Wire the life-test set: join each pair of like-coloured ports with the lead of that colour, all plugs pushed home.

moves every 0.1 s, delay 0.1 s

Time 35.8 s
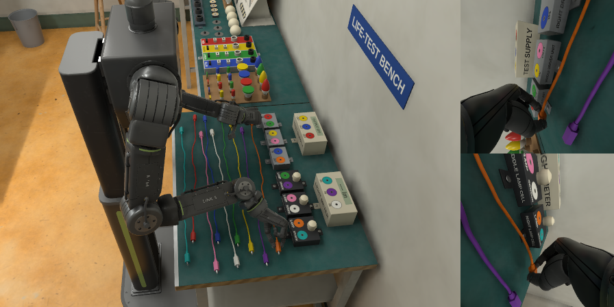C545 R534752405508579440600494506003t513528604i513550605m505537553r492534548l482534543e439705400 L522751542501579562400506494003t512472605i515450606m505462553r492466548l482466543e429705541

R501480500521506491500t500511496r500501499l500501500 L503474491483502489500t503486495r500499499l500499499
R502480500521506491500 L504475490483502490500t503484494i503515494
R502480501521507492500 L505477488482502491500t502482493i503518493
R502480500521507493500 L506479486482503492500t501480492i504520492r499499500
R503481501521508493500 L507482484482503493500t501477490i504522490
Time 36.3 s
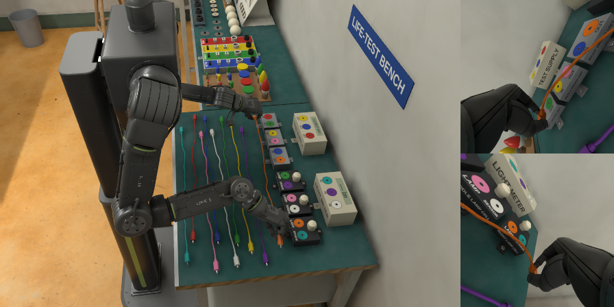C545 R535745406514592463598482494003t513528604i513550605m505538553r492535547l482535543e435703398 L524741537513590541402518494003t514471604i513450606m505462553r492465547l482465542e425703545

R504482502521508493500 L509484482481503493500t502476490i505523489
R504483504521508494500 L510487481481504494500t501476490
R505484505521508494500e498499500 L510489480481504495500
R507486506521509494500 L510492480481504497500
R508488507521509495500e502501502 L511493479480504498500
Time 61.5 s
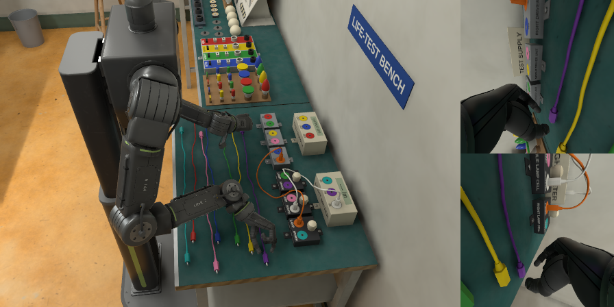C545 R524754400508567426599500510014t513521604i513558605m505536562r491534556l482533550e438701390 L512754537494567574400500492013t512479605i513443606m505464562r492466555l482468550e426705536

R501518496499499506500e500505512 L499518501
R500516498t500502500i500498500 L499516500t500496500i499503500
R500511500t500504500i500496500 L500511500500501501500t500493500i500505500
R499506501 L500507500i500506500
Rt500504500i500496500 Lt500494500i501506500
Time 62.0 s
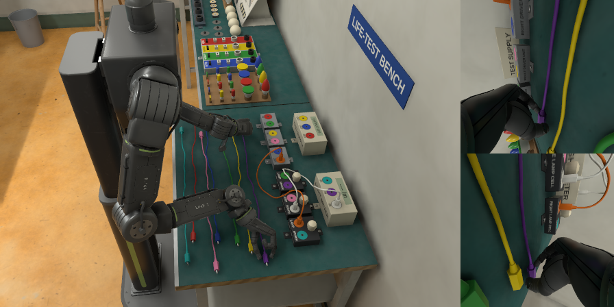C545 R524760399504566425599506511010t513523604i513556605m505536562r491534556l482533550e438703394 L512760538492567574400495494007t513474605i513446606m505464562r492466555l482468550e427706534

R499501500t500503500i501496500 Lt500494500i501507500
Rt500503500i501495500 Lt500496498i501506498
R500501500t500503500i501494500 Lt502487495i503515494m500500498r500500498l500499499
Rt500503500i501493499 Lt503479491i505523490m500500497l501500498
Rt500503500i501492499 Lt503478490i505526488r500500497
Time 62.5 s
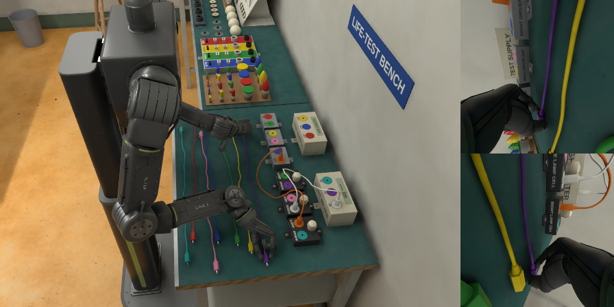C545 R524760399505566425599506511005t513527604i512554606m505536562r491534556l482533550e438703394 L512760538493566574400495494002t513470604i513447606m505463561r492466554l482467549e427706534

Rt500503499i501493498 Lm500500497l501500498
Rt501512496i503484495m500500498r500500498l500500498 L497502500t502480491i505525489m500500497r500500498l501500498
R498498500t502520492i504476490m500500497l501500498 L497499500t502481492r500500498
R498493500501500500500t502521491i505474488r500500497 L498494499498500500500m500500497r500500498l500500498
R498486501505500498500t502521491i504474488m500500497l501500498 L500487498495500497500
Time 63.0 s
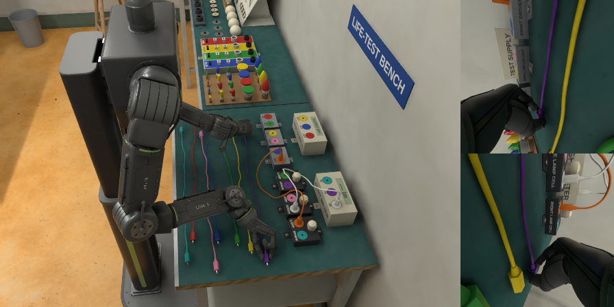C545 R525760399505566425599506511002t513530604i513552606m505536561r491534554l482533549e438703394 L512760538492566574400495494000t513468604i513448606m505463557r492466552l483467546e427706534

R500479502510501495500t502518493i502479491m500500497r500500498 L502479497491499493500t501483493i504521491m500500498r500500498l500500498
R501471505516501492500t501512496i501487495r500500498l500500498 L505471493486500489500t499489496i502514495m500500498r500500498l500499498
R501465508520501491500t501510497i501489497m500500497r500500498l500500498 L509464488483500487500t499492497i502511496m500500498
R502461512522501491500r500500498 L515457481481501487500r499499498
R503460514522501491500t501513495i502487495m500500497r500500498l500501498 L519453475480501487500t500489497i502512496m500499498l500499500
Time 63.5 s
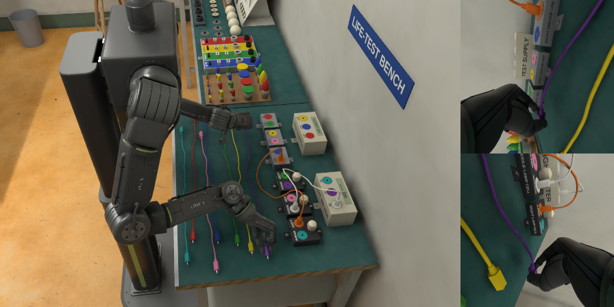C545 R525751401510577437599496511003t513528604i513550606m505536557r492534551l482533546e433700390 L514751535500577563400504494002t513471604i513449605m505463554r492466549l482467544e423705536

R504462516522501492500t502516494i503484494r500501498 L524455469479502488500t500486495i502514495m500499499
R504465519523501493500t502518493i503483493m500501498r500501498l500501498e495493491 L528460464479503489500t501483494i503516494r500499499l500499500e515505492
R506469523523500494500t502521492i503481492 L532467461478504490500t501481493i503518493
R507473526523500495500t501514495i502488495m500501499r500501498 L534472458478504491500t501483494i503516494r500499499l500499499e530508495
R508478530524500496500t501512496i500488496l500501499 L535478457477505493500t501481493i503518493r500499499e535507499
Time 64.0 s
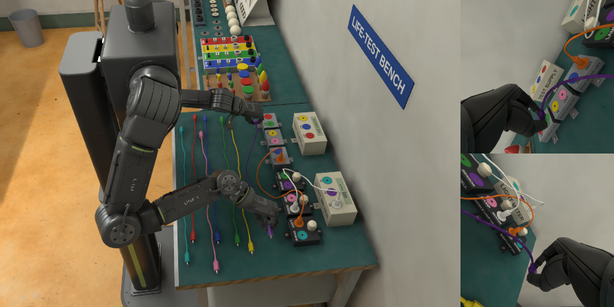C545 R527734411520593469598481505002t513529604i518549606m505537553r492534548l482534544e430697386 L526732518517593533402520493002t513471604i513450605m505462553r492465547l482465543e429707532

R508482532524500497500t503510497i496489496 L536481456477505495500t502479491i504520491e541506504
R509486534524500498500t503512496i499488495r500501499 L537484456476505496500t502477490i504522490r500499500e547503511
R509488535524500499500t503514495i502485494 L537487456476505497500e549501512
R510492536525500500500t501512496i501488496 L538489456476505499500e551498511
R510494536525501501500t501515495i502486495 L538491455475505501500e551495508
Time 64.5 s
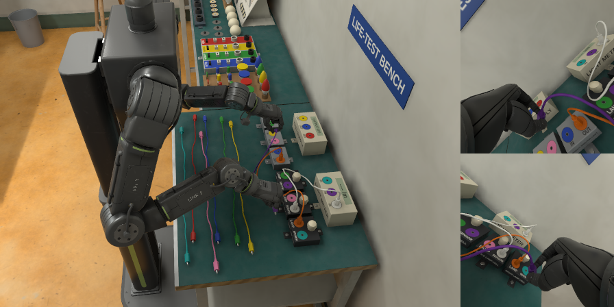C545 R532728426524597504597476497003t515528604i514550605m505538553r492536547l481535543e433700390 L542725498524597498403524492002t513470604i514450605m505462553r492464547l482465542e449708535

R510497536524501502500t500517494i502484494 L538492454475505502500e554491508
R509499536524502503500t501519492i504482492 L538494454476504503500e553489505
R509502536524502505500t500516494i503484494 L539497455476503505500e554486503
R509505536524503506500t500514495i500486494 L539499455476503506500e554482501
R509510535523504506500t504516494i495483493 L539503455476502507500e553479497
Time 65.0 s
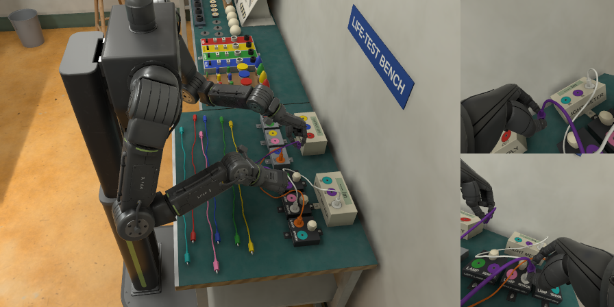C545 R536727443520590538598484487002t512530604i519549606m505538553r492536547l481535543e438704397 L559722476518591463402516491002t513470604i514450605m505462553r492464547l482465542e472703536

R509515534522505507500t506518493i500481492e511507518 L539507455477501508500e546480486
R508521532520505507500t505521491i504479491e513506512 L538514456479500508500
R506526528517505506500t503523490i504478490e515504505 L536519458482500507500
R505530522511503504500e514503502 L530525464
R503532518i504478490e514502500 L522527472495499502500e523485470
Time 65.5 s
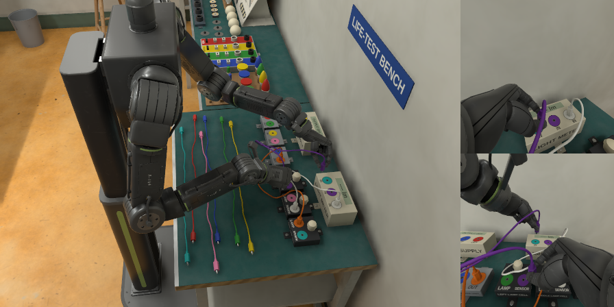C545 R541735458516577562597498477002t516529604i513549605m505538553r492536547l481535543e443706403 L575727455507577437400501490002t513470604i514450605m505462553r492464547l482465542e489696525

R502529513t500522490e513501498 L513525482e518487481
R501523509t499522491i505476489e511501498 L508521490t503477490i503523489e515488490
R506514505e512502500 L503514497
R511506503t498515495i503482493e514502502
R515501502t497510497i502488496e516502503 L500502501500500500500t502484494i502517494
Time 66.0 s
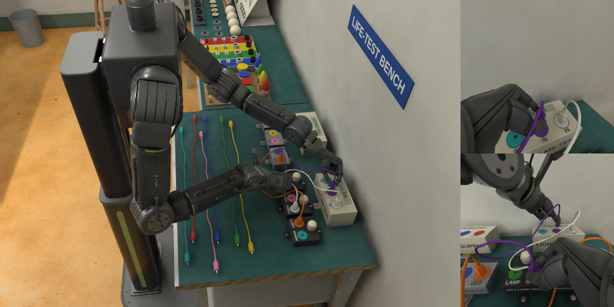C545 R543746462516575564597500476002t516529604i513549606m505538553r492536547l481535543e448707402 L580736448507576435401500490002t513470604i514450605m505462553r492464547l482465542e494692520

R515499502e516502503 Lt501490497i501511497
R510499501t500512496i498488495e511501502 Li501511496
R504499501e506501502 Lt501489497
Re502500501 Lt501488496i501512496
hold
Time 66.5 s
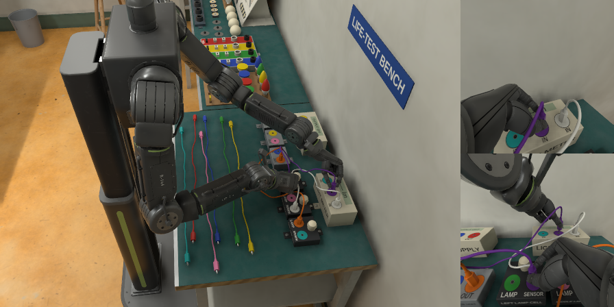C545 R548746462515575564597500476003t513528605i513549605m505538553r492536547l481535543e452708403 L580736448507576435401500490003t513472605i514450605m505462553r492464547l482465542e495692520

hold
hold
hold
L498498500
hold
hold
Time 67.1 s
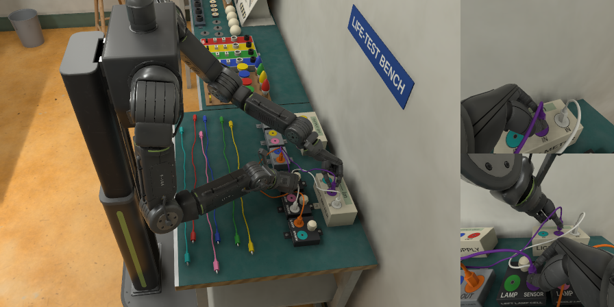C545 R548746463516575564597500476003t513528605i513549605m505538553r492536547l481535543e452708403 L580736448507576435401500490003t513471605i514450606m505462553r492464547l482465542e494692520

hold
R500501501 L499500500
R500503501 L500502500e504497501
R500505501 L499504500e505496502
R500507500 L499506501e505496502
R500506500 L499506501
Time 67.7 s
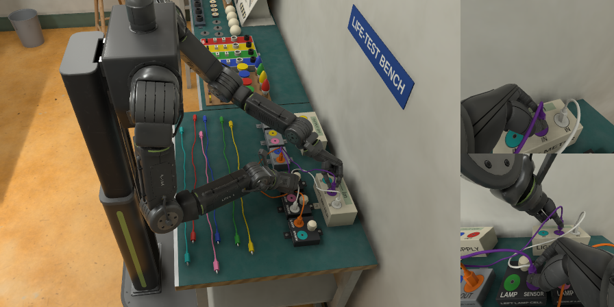C545 R548747463516575564597500476003t513528605i513549605m505538553r492536547l481535543e453708403 L580737448507576435401500490003t513471605i514450606m505462553r492464547l482465542e495691520

R500505499 L499505500
R499504499t500513496i502486496
Rt501516494i503484494 Lt501485495i502514495
Rt500518494i503482493 Lt501483494i502517494
Rt501521492i504480491 Lt502481493i503519492
